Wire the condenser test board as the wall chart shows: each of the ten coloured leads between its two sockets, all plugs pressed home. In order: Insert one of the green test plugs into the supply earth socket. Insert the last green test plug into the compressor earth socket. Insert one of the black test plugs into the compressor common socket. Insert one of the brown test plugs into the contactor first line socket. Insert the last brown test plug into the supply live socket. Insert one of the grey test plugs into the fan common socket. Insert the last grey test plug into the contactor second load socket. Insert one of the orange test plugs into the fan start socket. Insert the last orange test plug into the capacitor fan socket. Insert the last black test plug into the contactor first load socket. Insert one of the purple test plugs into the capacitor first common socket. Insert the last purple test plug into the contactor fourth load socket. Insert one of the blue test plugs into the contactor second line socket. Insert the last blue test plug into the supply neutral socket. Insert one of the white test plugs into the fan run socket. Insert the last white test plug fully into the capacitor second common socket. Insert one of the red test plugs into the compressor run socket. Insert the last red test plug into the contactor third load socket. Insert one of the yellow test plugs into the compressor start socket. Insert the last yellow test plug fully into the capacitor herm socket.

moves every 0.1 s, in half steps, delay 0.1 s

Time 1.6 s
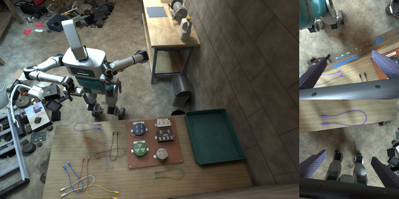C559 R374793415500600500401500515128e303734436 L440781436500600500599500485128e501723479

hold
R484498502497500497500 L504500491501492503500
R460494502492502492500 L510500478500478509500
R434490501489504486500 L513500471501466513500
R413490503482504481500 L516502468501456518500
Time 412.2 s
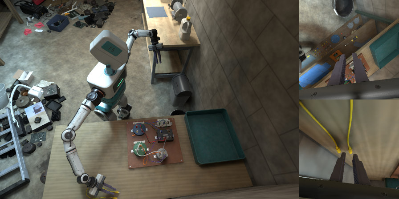C559 R459844254569567474535500594025e380770334 L540775515527582449589459481020e475760592

R515530496502504510500
R505522498
R501512498
R500506500
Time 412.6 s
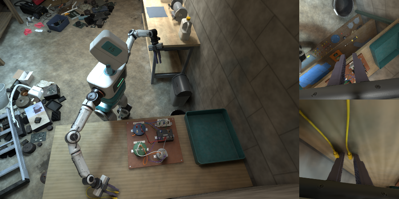C559 R462850253564572474537500593026e389769332 L540775515527582449589459481020e475760592

hold
hold
R500504500500500500474
hold
hold
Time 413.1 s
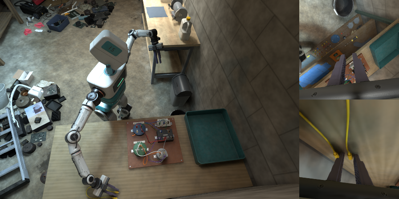C559 R462850253565572474537500593026e389769332 L540775515527582449589459481020e475760592

hold
hold
hold
R501488498499498502500
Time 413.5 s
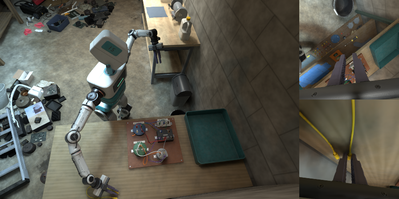C559 R462850253565572474538500593011e389769332 L540775515527582449589459481020e475760593

R500462500498496504500
R498428504494484504500
R486406507488470508500
R464408517483460510500
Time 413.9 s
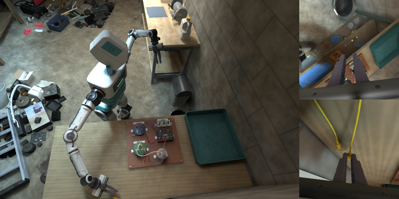C559 R461836253565573478525507596011e383769333 L540775515527582449589459481020e475760592

R439426530480454511500
R420446541478450510500e445510526
R412462550477450507500
R410472559477450507500
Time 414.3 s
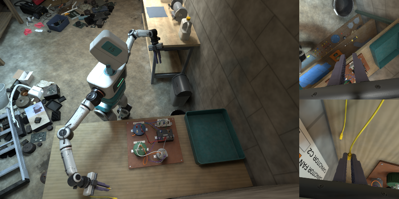C559 R447824260565575487494523597011e375771337 L540775515527582449589459481020e475760592

R415474567475448506500
R418476575476448505500
R421478579475448502500
R423478579475448502500e452522549
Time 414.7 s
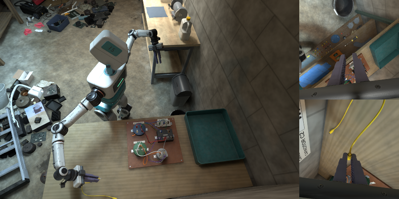C559 R426817277565576497455542579011e358776349 L540775515527582449589459481020e475760592

R425476580473448501500e456522548
R429476585472446499500e457516551
R434478589472446499500e461516553
R456480594473448497500e467522555
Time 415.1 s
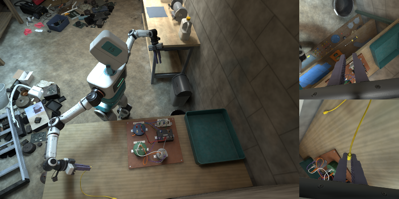C559 R409812295564576505430556545011e348780362 L540775515527582449589459481020e475760592

R490484601471448496500e471526555
R524490603470448493500e478528549
R552494600470448493500e488528536
R568498594471446491500e498532525
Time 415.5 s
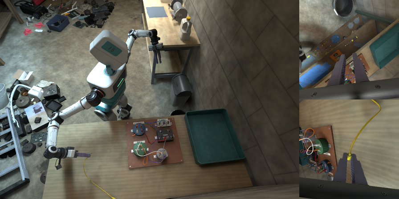C559 R411810314564576511423563508011e343785371 L540775515527582449589459481020e475760592

R574500590469448491500e503532517
R575500586468448488500e506530511
R579500583468448488500e507526503
R584504577469450486500e511524494
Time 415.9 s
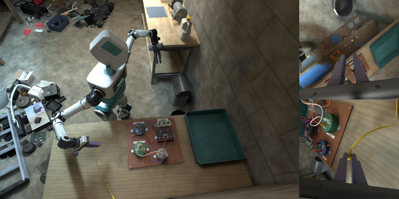C559 R427810333563576516433564463011e343792376 L540775515527582449589459481020e475759592

R589506570467450485500e520522480
R595508562467450485500e524516467
R600510556467450485500e527506455
R600510551466450483500e532498448
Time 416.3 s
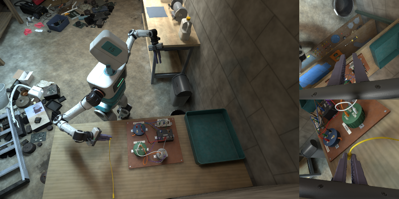C559 R446812347563575520459555427011e347796371 L540775515527582449589459481020e475760592

R601510549464452482500e536492444
R601512547464454482500e541482437
R601512547464452482500e544472432
R601512549463452479500e553460430
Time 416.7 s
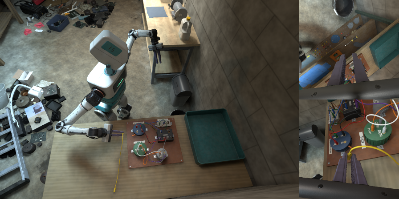C559 R469815357564573524496534406011e356794358 L540775515527582449589459481020e475760592

R601512547463454479500
R592522543467458481500e563426432
R578536537472466483500e558420445
R551548527482478487500e547438464
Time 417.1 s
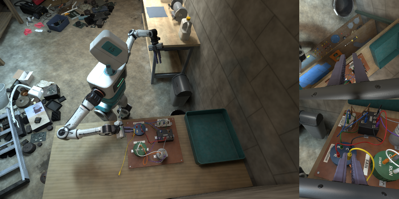C559 R492820367566570526533504406011e373776339 L540775515527582449589459481020e475760593

R521554516492490492500e523468484
R504548506499496497500
R499534502
R499518502
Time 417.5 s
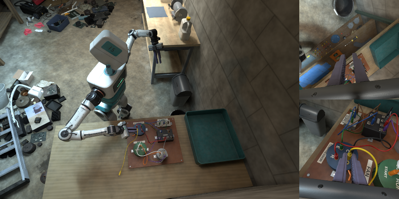C559 R495830369567569527538500407011e376772336 L540775515527582449589459481020e475760593

R500508500
hold
hold
R499500502
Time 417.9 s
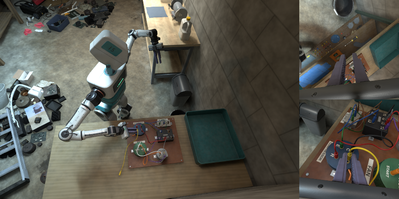C559 R495831369567569527538500407011e377772336 L540775515527582449589459481020e475760593

hold
hold
R500502500
R497506501
R497508501501500498500
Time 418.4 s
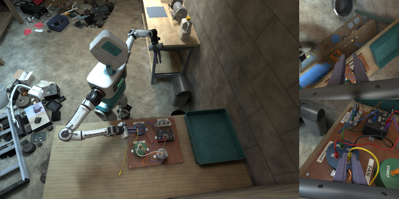C559 R495831369567569527538500407011e377772336 L540775515527582449589459481020e475760592

R497508501
R500508500
R501508498e507490494
R500510500
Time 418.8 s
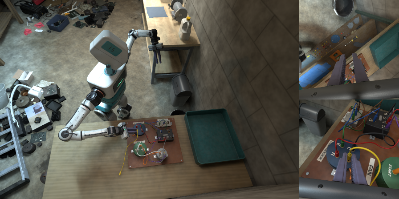C559 R494833369568568528538500407011e376772337 L540775515527582449589459481020e475760592

R499512502
R499514502
R497516501
R497516501501500503500
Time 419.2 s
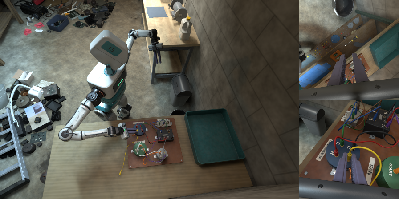C559 R494834369568568527538499407011e377770336 L539775515527582449589459481020e475760592

R497516501
R496520500
R496524500
R494528499
